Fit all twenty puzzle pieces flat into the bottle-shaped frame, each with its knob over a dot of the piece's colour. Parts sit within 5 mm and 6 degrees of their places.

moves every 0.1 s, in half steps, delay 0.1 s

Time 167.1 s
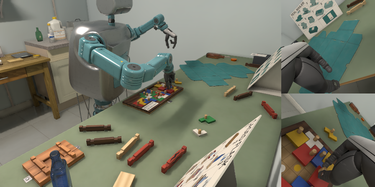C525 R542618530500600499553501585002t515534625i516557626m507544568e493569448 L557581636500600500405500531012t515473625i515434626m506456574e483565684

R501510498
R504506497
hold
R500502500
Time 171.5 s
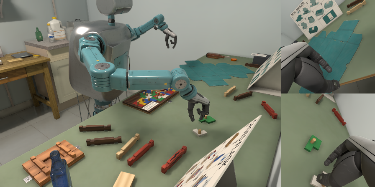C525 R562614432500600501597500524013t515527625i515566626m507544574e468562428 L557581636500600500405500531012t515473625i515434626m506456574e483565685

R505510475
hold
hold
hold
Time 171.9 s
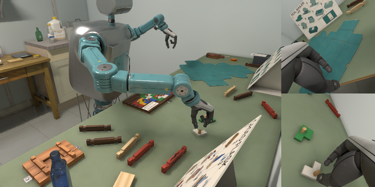C525 R563616426500600500598500519013t515527625i515566626m507544574e469563429 L557581636500600500405500531012t515473625i515434626m506456574e483565685

hold
R500514500t500503500i500497500
R498528499t500507500i500493500
R498532499i501493500
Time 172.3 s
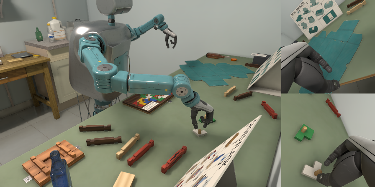C525 R563619426500600500598500519009t515530625i515563626m507544574e469564429 L557581636500600500405500531012t515473625i515434626m506456574e483565685

R500524500t500506499i501492499
R500514500t500506499i501492499
Rt500502500i500497500
Rt501504499i501495499m500500499
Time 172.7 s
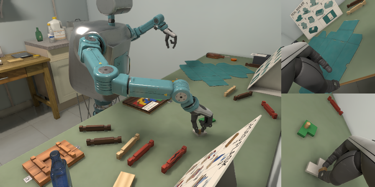C525 R563622426500600500598500519002t515534625i516558626m507544574e469565429 L557581636500600500405500531012t515473625i515434626m506456574e483565685

Rm500500497
Ri501495498
Rt500504499m500500497
R500498500i500496498m500500497
R500474500
R500448504
R489444528500498500500
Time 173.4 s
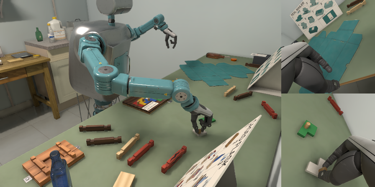C525 R563620426500600500598500519002t515534625i516558626m507544569e469565429 L557581636500600500405500531012t515473625i515434626m506456574e483565685

R478456556500494500500
R469472581500488500500e469482485
R464480594500486500500e473484487
R463488601502486501500e478492490
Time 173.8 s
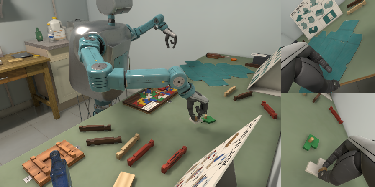C525 R559611436500600499597500523002t515534625i516558625m507544569e464560426 L557581636500600500405500531012t515473625i515434626m506456574e483564685

R462496602502486501500e483498493
R462498602502486501500e490500497
R460500601502486501500e496500500
R462500602502486501500
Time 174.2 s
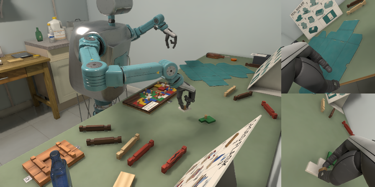C525 R551609458500600500594500533002t515534625i516558625m507544569e460559425 L557581636500600500405500531012t515473625i515434626m506456574e483565684

R462500602500486500500
R462500602500486500500
R462500602502486501500
R462500602502486501500
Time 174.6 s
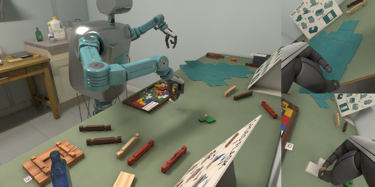C525 R542609479500600499591500542002t515534625i516558625m507544569e463560426 L557581636500600500405500531012t515473625i515434626m506456574e483564685

R462500602500486500500
R462500602500486500500e547508522
R460500601502486501500e552506526
R460500601502486501500
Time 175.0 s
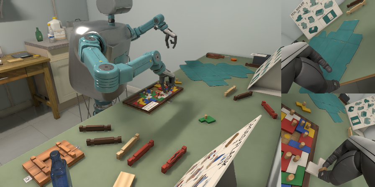C525 R534609501500600500586500551002t515534625i516558625m507544569e471563429 L557581636500600500405500531012t515473625i515434626m506456574e483564685

R463500601500486500500
R465504593500488500500
R470504579502490501500
R478506556502492501500
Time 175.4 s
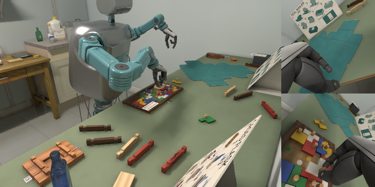C525 R526609522500600500581500559002t515534625i516558625m507544569e484566438 L557581636500600500405500531012t515473625i515434626m506456574e483564685

R487510536501494498500
R493520517
R497526505
R500528500
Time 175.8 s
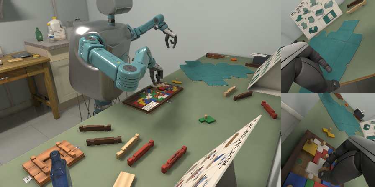C525 R523612531500600500578500563002t515534625i516558625m507544569e489569444 L557581636500600500405500531012t515473625i515434626m506456574e483565685

R500526500
R500516500
hold
hold
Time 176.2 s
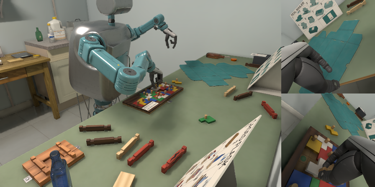C525 R523617531500600500578500563002t515534625i516558625m507544569e488573444 L557581636500600500405500531012t515473625i515434626m506456574e483565685

R500500500
R500500500499500502500
R500502500496500503500
R500504500495498504500
R498508499
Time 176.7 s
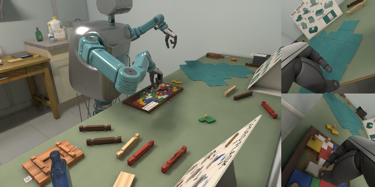C525 R523617531499600499578501563002t515534625i516558625m507544569e488572444 L557581636500600500405500531012t515473625i515434626m506456574e483565685

R499510497
R501510498
R501510498
R501508498
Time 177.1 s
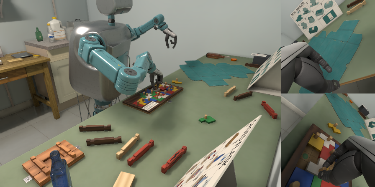C525 R523619531498600498577503563002t515534625i516558625m507544569e488573445 L557581636500600500405500531012t515473625i515434626m506456574e483565685

hold
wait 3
Rt500502499i500498499
Rt500501500i500499500
Rt500499500i500501500
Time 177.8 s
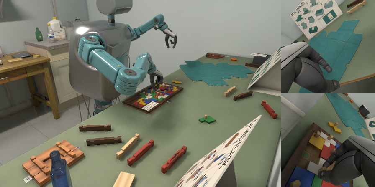C525 R523620531498600498577503563002t515534625i516558625m507544569e488574445 L557581636500600500405500531012t515473625i515434626m506456574e483565685

Rt500498500i500502500
Rt500497500i500502500
Rt500497500i499503500
Rt500495500i499506500m500500502
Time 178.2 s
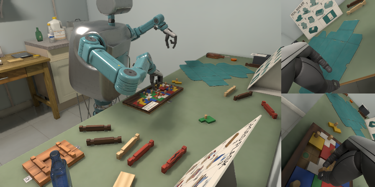C525 R523620531498600498577503563005t515532625i516559625m507544569e488574445 L557581636500600500405500531012t515473625i515434626m506456574e483565685

hold
Rt500498500
Ri500502500m499500502
hold
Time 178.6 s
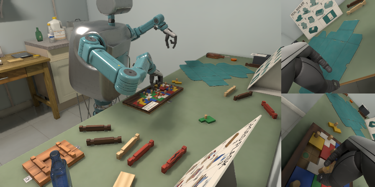C525 R523620531498600498577503563012t515528625i515565625m506544572e488574445 L557581636500600500405500531012t515473625i515434626m506456574e483565685

Rm500500502
R500488500e507484499
R500466500m500500501e512472500
R509458487m500500501
R528468461500498500500
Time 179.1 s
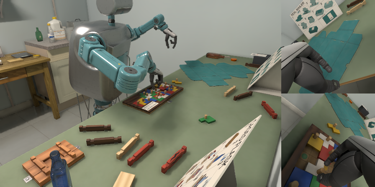C525 R523617531498600498577503563012t515528625i515566625m507544573e489571444 L557581636500600500405500531012t515473625i515434626m506456574e483565684

R547482435
R558492420500498500500
R562496413500496500500
R563500411
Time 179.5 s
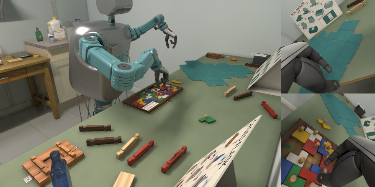C525 R531612519498600498577503564012t515528625i515566625m507544574e483565438 L557581636500600500405500531012t515473625i515434626m506456574e483565684

R563500411501498498500
R563500411501498498500
R563500411
R564500412500496500500
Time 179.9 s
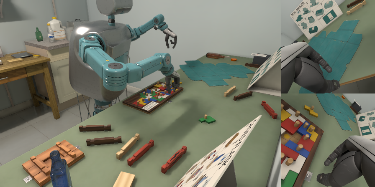C525 R545612500499600499575502566012t515528625i515566625m507544574e477563433 L557581636500600500405500531012t515473625i515434626m506456574e483565684

R564500412e505492503
R563502411499496497500
R562502413499496497500
R562504413
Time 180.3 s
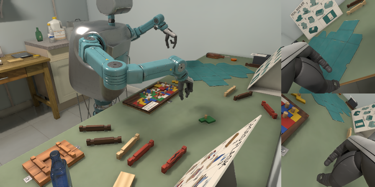C525 R558611481499600500574501568012t515528625i515566625m507544574e478562433 L557581636500600500405500531012t515473625i515434626m506456574e483564684

R564506412500498500500
R562510413500498500500
R553516424
R541518443498498499500
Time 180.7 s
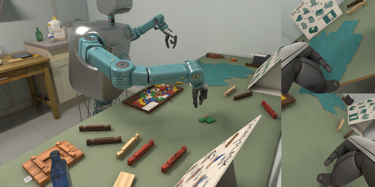C525 R571613463499600501572500569012t515528625i515566625m507544574e486563439 L557581636500600500405500531012t515473625i515434626m506456574e483564685

R527516464
R511508483
hold
hold
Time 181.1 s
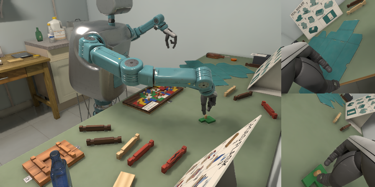C525 R577616454499600500571500570012t515528625i515566625m507544574e493564446 L557581636500600500405500531012t515473625i515434626m506456574e483564685

hold
R500516500t500506500i500495500
R500530500
R500532500t500506500i500494500
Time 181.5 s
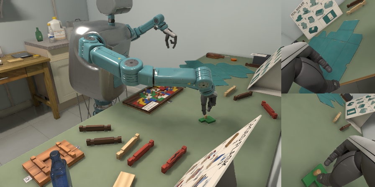C525 R577617454500600500572500570011t515529625i515565626m507544574e493564446 L557581636500600500405500531012t515473625i515434626m506456574e483564684

R500524500t500506500i501494500
R500514500t500505500i501494500
Rt500502500i500497500
Rt501504498i501495498m500500499
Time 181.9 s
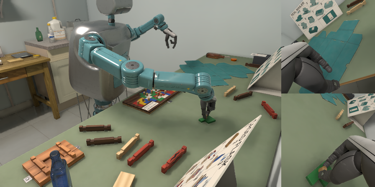C525 R577622454500600500572500570002t515535625i516559626m507544574e493567448 L557581636500600500405500531012t515473625i515434626m506456574e483564685

Rt501505498i501496498m500500497
Rt501508498i501494498
Rt500507499m500500497
R500496500
R500472500m500500497
R498446504
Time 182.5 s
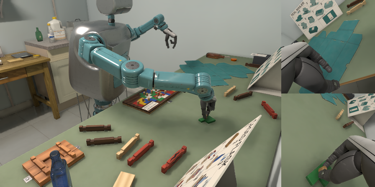C525 R577622454500600500572500570001t515536625i516558626m507544570e493567448 L557581636500600500405500531012t515473625i515434626m506456574e483564685

R483444523501496498500e475474466
R466460550501492498500
R450474570500490500500
R442480584502488501500
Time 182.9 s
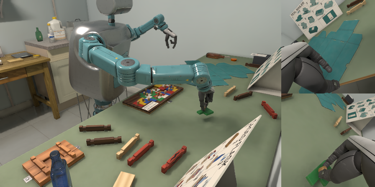C525 R574612459500600500570500572000t515536625i516559626m507544568e488562441 L557581636500600500405500531012t515473625i515434626m506456574e483565685

R438488591502486501500
R438496591500484500500
R438498591500484500500e481494485
R438498591502486501500
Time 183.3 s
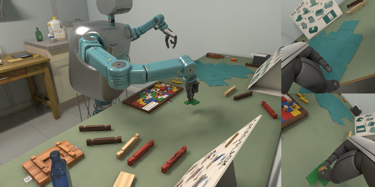C525 R561609478500600499563500578000t515536625i516559626m507544568e481563435 L557581636500600500405500531012t515473625i515434626m506456574e483565685

R438498591502486501500
R438500591502486501500
R439500590502486501500
R439500590502486501500
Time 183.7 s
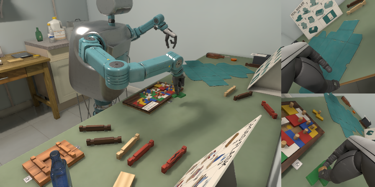C525 R548609497500600500554500584000t515536625i516559626m507544568e479562434 L557581636500600500405500531012t515473625i515434626m506456574e483565684

R436500591500486500500
R437500589500486500500e527498522
R439500590502486501500
R439502590502486501500
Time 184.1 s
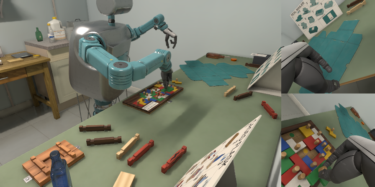C525 R533609519500600500544500590000t515536625i516559626m507544568e485563438 L557581636500600500405500531012t515473625i515434626m506456574e483564685

R440506588500486500500t502506498
R443508583500486500500
R453510568502490501500
R466512550502494501500
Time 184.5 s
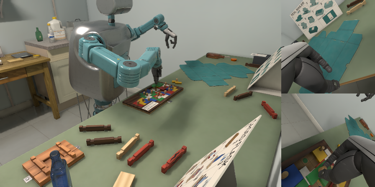C525 R521610537500600500535500594000t516536625i516559626m507544568e492566446 L557581636500600500405500531012t515473625i515434626m506456574e483565685

R484510525500496500500
R493504508
hold
hold
